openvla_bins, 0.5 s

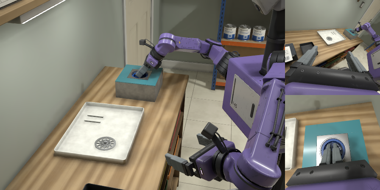R -15 -102 1579, -60 64 48, 15 -50 85, 8. L 109 134 806, -51 -7 86, 80 -41 44, 94. Base. Camera 793, 0 -87 -50

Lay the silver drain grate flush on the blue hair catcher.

128 124 125 129 129 127 66 128 128 128 128 128 128 255 128 128 128
